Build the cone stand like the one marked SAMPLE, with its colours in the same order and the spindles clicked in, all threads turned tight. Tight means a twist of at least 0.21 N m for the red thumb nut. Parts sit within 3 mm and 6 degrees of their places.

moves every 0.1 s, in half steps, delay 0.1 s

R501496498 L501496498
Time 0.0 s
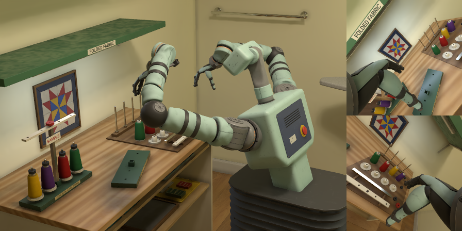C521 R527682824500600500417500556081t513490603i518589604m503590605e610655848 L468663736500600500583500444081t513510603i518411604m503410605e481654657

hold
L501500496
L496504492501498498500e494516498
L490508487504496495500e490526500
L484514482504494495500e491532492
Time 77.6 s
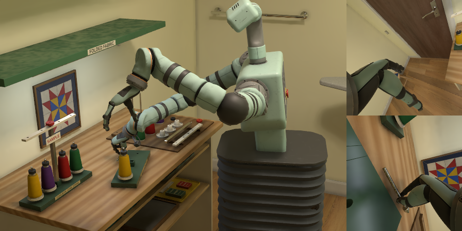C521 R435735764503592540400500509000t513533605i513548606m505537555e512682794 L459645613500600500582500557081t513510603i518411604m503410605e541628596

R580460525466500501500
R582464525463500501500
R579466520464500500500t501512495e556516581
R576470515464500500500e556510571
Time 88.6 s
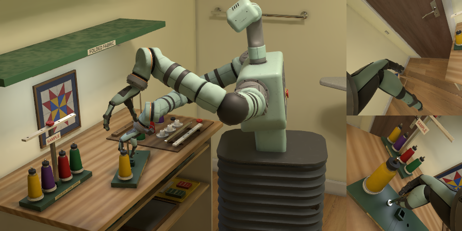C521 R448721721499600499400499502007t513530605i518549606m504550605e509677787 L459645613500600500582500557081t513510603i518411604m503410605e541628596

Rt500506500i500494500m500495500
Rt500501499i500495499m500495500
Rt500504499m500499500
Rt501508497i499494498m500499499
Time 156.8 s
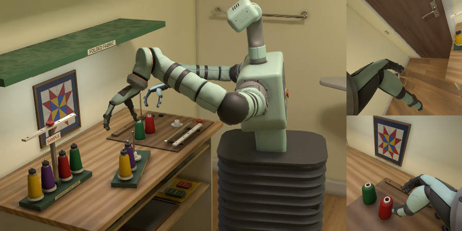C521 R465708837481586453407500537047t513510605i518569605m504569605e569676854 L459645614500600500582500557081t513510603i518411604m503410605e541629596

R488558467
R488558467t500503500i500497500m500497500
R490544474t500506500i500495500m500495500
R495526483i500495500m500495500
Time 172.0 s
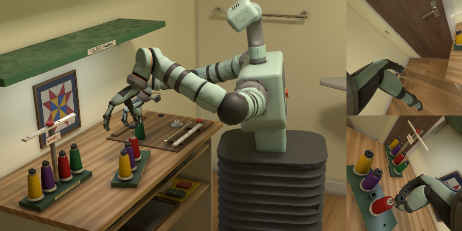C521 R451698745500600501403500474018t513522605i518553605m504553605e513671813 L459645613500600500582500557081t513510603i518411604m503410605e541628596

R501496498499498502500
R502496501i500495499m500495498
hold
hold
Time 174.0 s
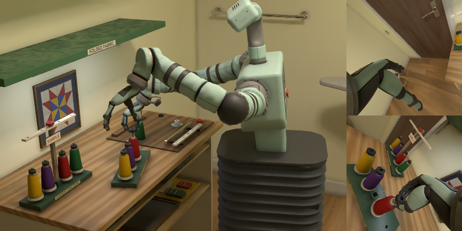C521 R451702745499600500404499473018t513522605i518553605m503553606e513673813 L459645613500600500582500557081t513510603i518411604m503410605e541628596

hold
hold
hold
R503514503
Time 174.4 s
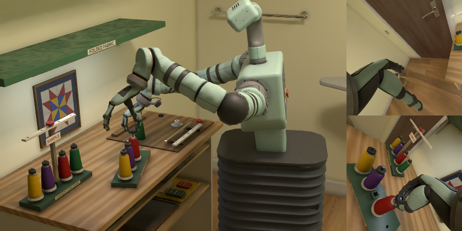C521 R451703745499600500404499473018t513522605i518553605m503553606e514674813 L459645613500600500582500557081t513510603i518411604m503410605e541628596

R503528503t500507499i500496499m500497499
R503520503t500502500i500499500m500499500
R503506503t500499500i500501500m500501500
Rt500499500i500501500m500501500
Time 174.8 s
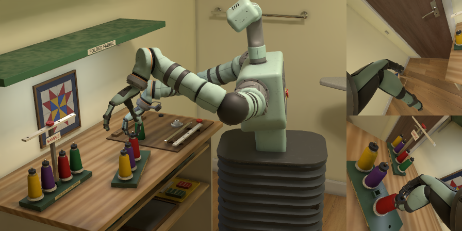C521 R451707745499600500404499473020t513522605i518554606m503554606e515676812 L459645613500600500582500557081t513510603i518411604m503410605e541628596

Rt500498500i500502500m500502500
Rt500497500i500502500m500502500
Rt500494500i500506500m500507500
Rt500494500i500508500m500508500
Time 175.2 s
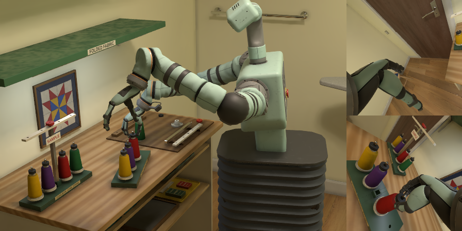C521 R451708745499600500404499473025t513519605i518556606m503557606e515676813 L459645613500600500582500557081t513510603i518411604m503410605e541628596

R502484501t500505499i500497499m500497499
R503452503t501518497i499487498m500490498
R503434518500504500500t500506500i500496500m500495500
R501448557500510500500t500503500i500498500m500497500
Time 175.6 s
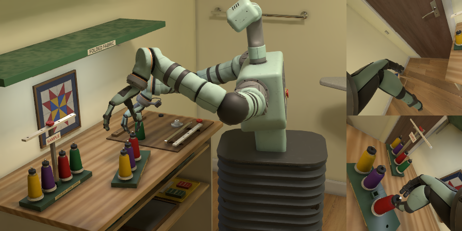C521 R451701745499600500404499473015t513526604i518553605m503554605e514674813 L459645613500600500582500557081t513510603i518411604m503410605e541628596

R500470592498512499500t501512496i500492497m501495498
R502486607498514499500t500498500i500500501m500499500
R499494610501516498500t501507498i500496499m500497499
R498496608501516498500t499494502i500504501m500502501
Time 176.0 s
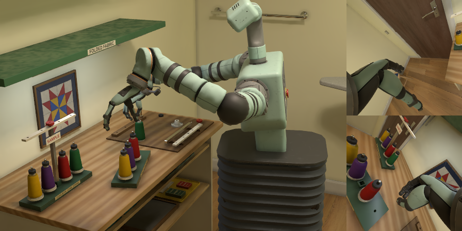C521 R451696765500600500401500483009t513530603i518551605m503552605e518670824 L459645614500600500582500557081t513510603i518411604m503410605e541628596

R499496607500516500500
R500496608502516501500i500503501
R499496610502516501500
R499496610500516500500
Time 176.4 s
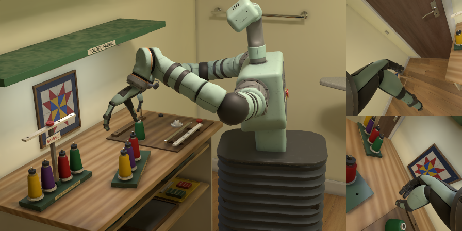C521 R450696788500600500400500495014t513526604i518553605m504553605e527668836 L459645613500600500582500557081t513510603i518411604m503410605e541629596

R500496608500516500500
R500496608500516500500
R500496608501516498500
R499496607501516498500
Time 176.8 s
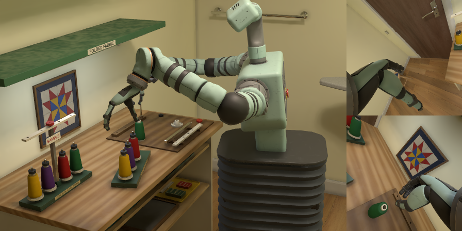C521 R449695812500600499400500507015t512526604i518553605m504553605e536666844 L459645614500600500582500557081t513510603i518411604m503410605e541629596

R499496607502516501500
R499496607502516501500
R500496608500516500500
R500496608500516500500
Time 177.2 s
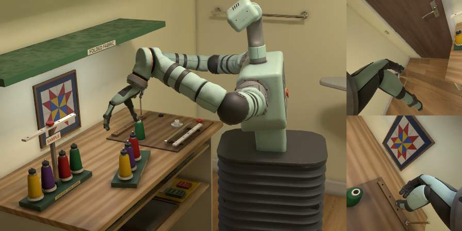C521 R448695836500600500402500519015t512526604i518553605m504553605e542663849 L459645614500600500582500557081t513510603i518411604m503410605e541629596

R499496607502516501500
R499494607502516501500
R499496607502516501500
R498500601502516501500
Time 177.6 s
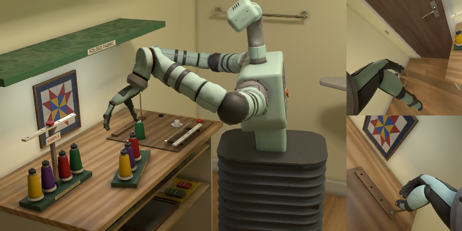C521 R448695860500600499405500531015t512526604i518553605m504553605e543661850 L459645614500600500582500557081t513510603i518411604m503410605e541629596

R500508582503514500500
R500520548503508500500
R501526518
R502514504
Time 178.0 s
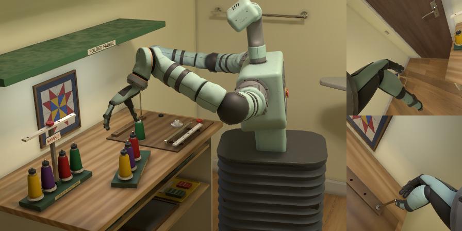C521 R447698875500600499408501538015t512526604i518553605m504553605e540660848 L459644614500600500582500557081t513510603i518411604m503410605e541629596

hold
hold
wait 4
R501496498
R503496497
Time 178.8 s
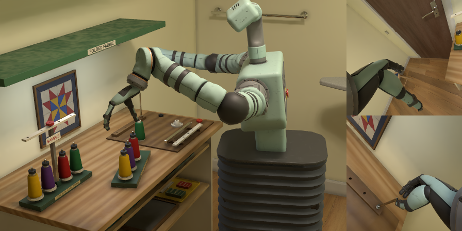C521 R447700875500600500408500538015t512526604i518553605m504553605e540661848 L459645614500600500582500557081t513510603i518411604m503410605e541629596

hold
hold
R503532500
R501568498
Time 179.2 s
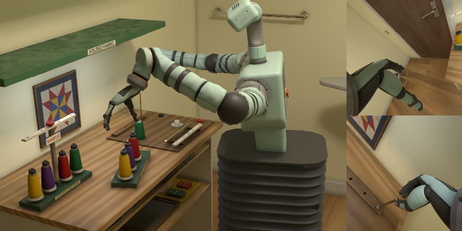C521 R447699875500600500408500538015t512526604i518553605m504553605e540661848 L459645614500600500582500557081t513510603i518411604m503410605e541629596

R500582500
R501584498t500502500i500498500m500498500
R501564498t500505500i500495500m500495500
R503538500
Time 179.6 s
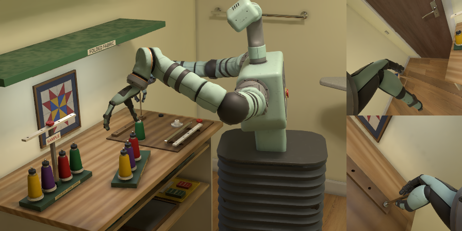C521 R447717875500600500408500538014t512526604i518553605m504553605e539669845 L459645614500600500582500557081t513510603i518411604m503410605e541629596

R504516498t500504500i500495500m500495500
Rt500504500i500495500m500495500
Rt500504500i500495500m500495500
Rt500501500m500499500
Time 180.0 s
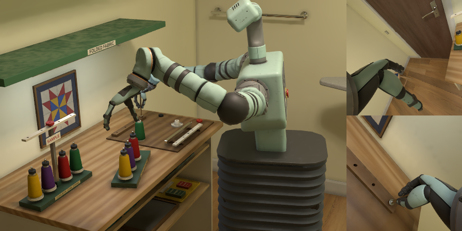C521 R447722874500600500408500538003t513531604i518547606m504547605e538671844 L459644614500600500582500557081t513510603i518411604m503410605e541629596

Rt500504499i500498499m500499499
Rt501507497i499497498m500498498
R502492501t501506498i499499499
R502464501t500507498i500497499m500496499
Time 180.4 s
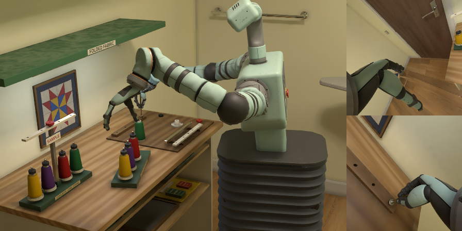C521 R447722874500600500408500538000t513532604i518544605m503546605e538671844 L459645614500600500582500557081t513510603i518411604m503410605e541628596

R501432496
R504418473499496502500t500507498
R506416448500492500500t500506498
R506426428500490500500t500507498
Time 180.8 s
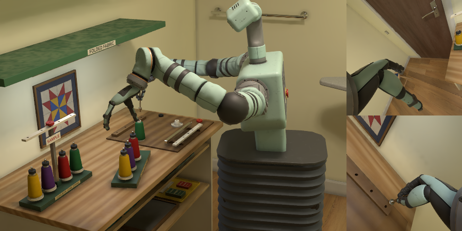C521 R447709871500600500407500536000t513533604i518543605m503546606e541667847 L459644614500600500582500557081t513510603i518411604m503410605e541629596

R506436415498488499500
R507450405498486499500t500508497i499497499m501495497
R508460401500486500500
R507472398500486500500t499508497
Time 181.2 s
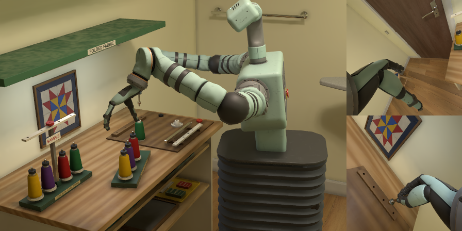C521 R448696852500600501404500528000t513534604i518542605m503546606e544663849 L459645614500600500582500557081t513510603i518411604m503410605e541628596

R507482395497486500500
R507490393497486500500
R507496393498486499500
R507498393498488499500
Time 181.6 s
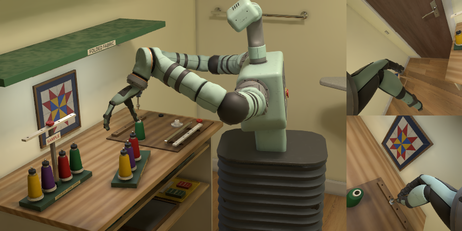C521 R449694829500600501402500518000t513534604i518542605m504546606e542663849 L459645614500600500582500557081t513510603i518411604m503410605e541628596

R508496394498488499500
R509498397500486500500
R507500395500486500500
R507506395498488499500
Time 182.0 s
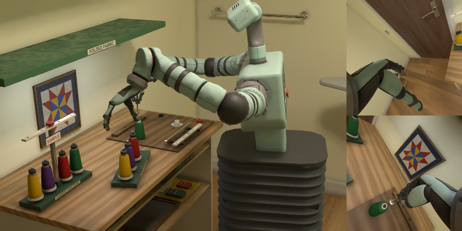C521 R451694806500600501400500508000t513534604i518542605m504546606e536665844 L459645614500600500582500557081t513510603i518411604m503410605e541628596

R507512398497488500500
R508524401499486502500
R508538407500486500500
R508550414500486500500
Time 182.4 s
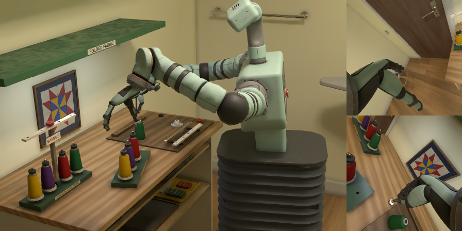C521 R452699783500600501400500499000t513534604i518542605m504546606e528669836 L459645613500600500582500557081t513510603i518411604m503410605e541628596

R507558418500486500500
R507556431499488502500t499507498i500499500
R505550445497490500500t499508497i500498499m500494497
R504536463498492499500
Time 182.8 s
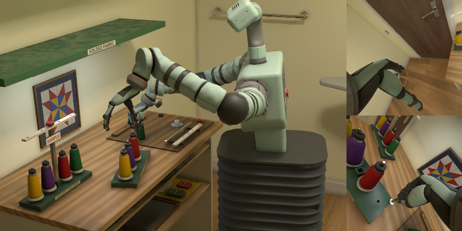C521 R453711766500600501401500489000t513533604i518542605m504546606e524677826 L459645613500600500582500557081t513510603i518411604m503410605e541629596

R505520478500496500500m500493497
R503506493t499507498i500499500
Rt499505498i500500501m501494497
hold
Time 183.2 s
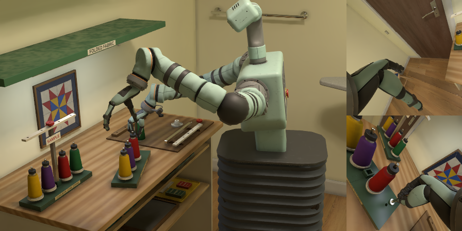C521 R453716762500600501401500486000t513534604i518542605m503546606e523681823 L459645613500600500582500557081t513510603i518411604m503410605e541628596

Ri500500499
hold
hold
hold
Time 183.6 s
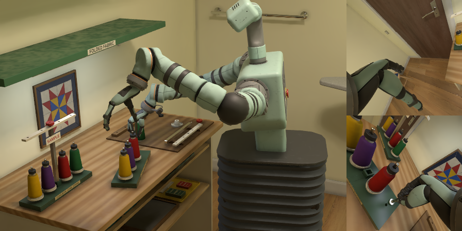C521 R453716762500600501401500486000t513533604i518542604m504546605e523681823 L459645613500600500582500557081t513510603i518411604m503410605e541628596

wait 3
R503496503
hold
R503498503
hold
hold
R503504500499500494500
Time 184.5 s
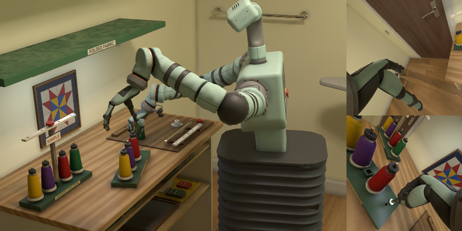C521 R453716762500600501401500486000t513533604i518543604m504546605e523681823 L459645613500600500582500557081t513510603i518411604m503410605e541628596

R504512501502498488500
R502512501502498491500
R497508503500500497500
R497504503
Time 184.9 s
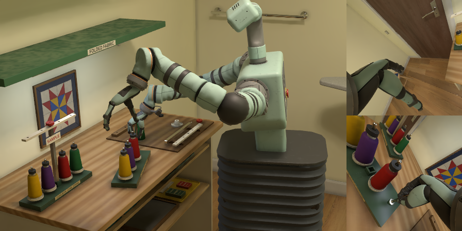C521 R453718762506600502401506486000t513533604i518543604m504546605e522681822 L459645613500600500582500557081t513510603i518411604m503410605e541628596

R499504504t499507498
R502504504t499508497i499499500m500494497
R504502501t499509497i499498500
Rm500493497
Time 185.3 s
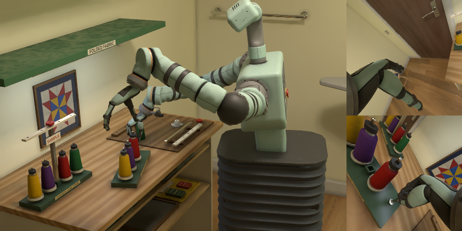C521 R453720762506600501401506486000t513533604i518543604m504546605e522681821 L459645613500600500582500557081t513510603i518411604m503410605e541628596

hold
hold
R503512503
R503524503
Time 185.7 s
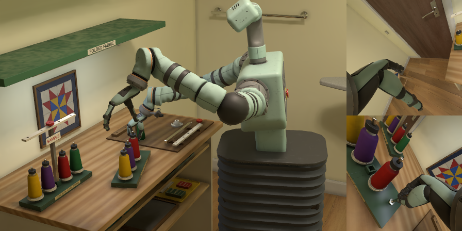C521 R453720762506600501401506486000t513534604i517543605m503545605e523682821 L459645613500600500582500557081t513510603i518411604m503410605e541628596

R502526501
R503530503
R503526503t500509497i500496498m501497499
hold
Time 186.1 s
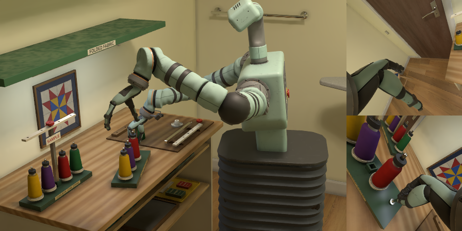C521 R453723762505600500401505486000t514533604i517541604m503544605e523683821 L460644613500600500582500557081t513510603i518411604m503410605e541628596

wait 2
R504524501
hold
R504522501t500507498i500498500m500498500
R504510501t500503499i500499500m500499500
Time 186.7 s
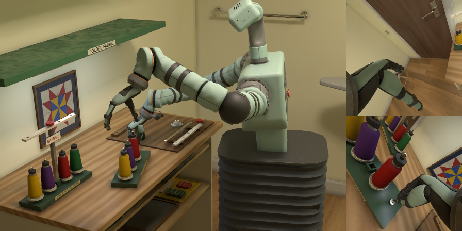C521 R453723762506600501401506486000t514532605i518541604m503544604e523683820 L459645613500600500582500557081t513510603i518411604m503410605e541628596

R504498501t500499500i500501500m500501500
R504492501t500498500i500502500
R504490501t500498500i500503500m500502500
R504490501t500498500i500503500m500503500
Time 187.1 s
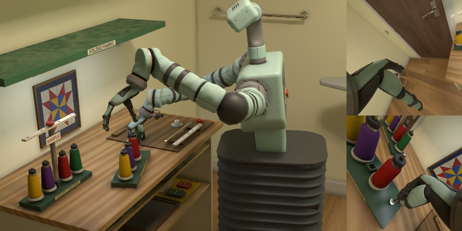C521 R453723762506600501401507486001t514530605i518542604m503545605e523683821 L458645613500600500582500557081t513510603i518411604m503410605e541628596

Rt499495500i500507500m500507500
Ri500510500m500507500
hold
Rt499499500i500504501m500502500
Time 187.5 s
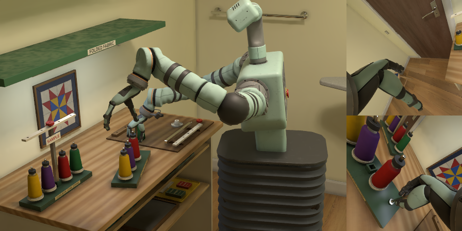C521 R453722762506600501401506486013t514526605i518551604m503552605e523683821 L459644613500600500582500557081t513510603i518411604m503410605e541629596

R502480501
R500454500
R499430502
R497414500
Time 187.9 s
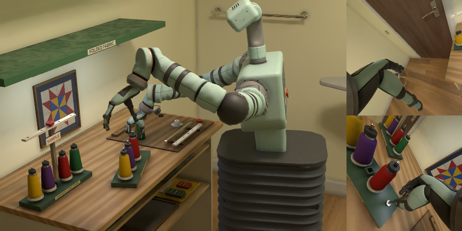C521 R453716762506600501401506486015t513525605i518553605m503553605e522680821 L459645613500600500582500557081t513510603i518411604m503410605e541628596

R497410500
R499414502
R499430502
R500448503
